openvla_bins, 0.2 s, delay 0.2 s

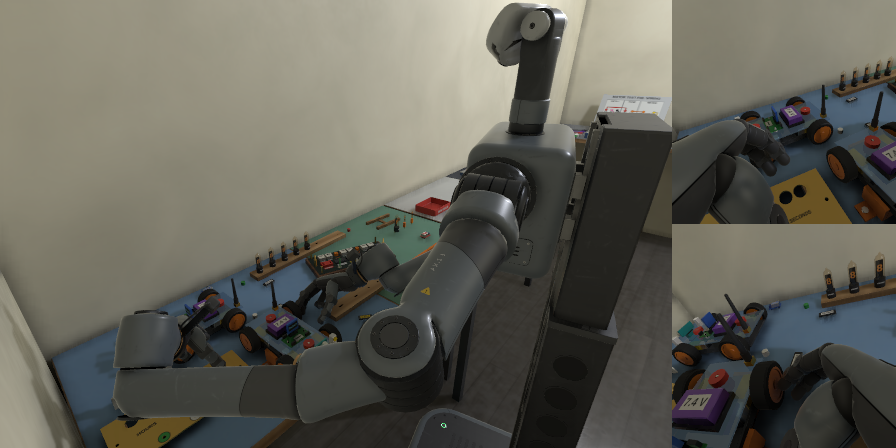R -63 225 927, -49 81 -32, -67 -12 73, 67, tips 17 5 123, 27 88 125, 6 88 124, -13 40 67. L -246 245 705, 38 66 65, 67 29 -69, 68, tips 17 -4 124, 27 -89 124, 6 -88 124, -13 -40 66. Base. Camera 632, -4 -91 -42

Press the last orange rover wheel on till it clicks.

125 131 126 128 128 128 178 128 128 128 128 128 128 128 128 128 128 128 128 128 128 127 128 128 128 180 128 128 128 128 128 128 128 128 128 128 128 128 128 128 128
